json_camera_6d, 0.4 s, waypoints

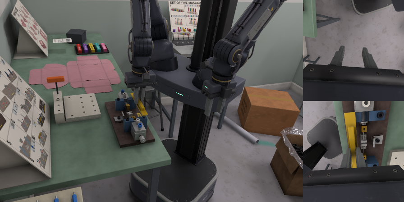R -51 -4 1016, -8 85 52, -94 12 -33, 11. L 223 35 906, -7 85 52, 89 -18 42, 44. Base. Camera 633, 7 -85 -52
{"right": {"position": [-0.051, -0.004, 1.016], "rotation": [0.337, 0.515, -0.789, -0.938, 0.115, -0.326], "gripper": 0.011}, "left": {"position": [0.223, 0.035, 0.906], "rotation": [-0.453, -0.495, 0.741, 0.889, -0.183, 0.421], "gripper": 0.044}, "base": [0.000, 0.000, 0.000]}

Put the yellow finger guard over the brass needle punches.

{"right": {"position": [-0.052, 0.001, 1.020], "rotation": [0.336, 0.515, -0.789, -0.939, 0.115, -0.325], "gripper": 0.000}, "left": {"position": [0.223, 0.035, 0.906], "rotation": [-0.453, -0.495, 0.742, 0.889, -0.183, 0.421], "gripper": 0.044}, "base": [0.000, 0.000, 0.000]}
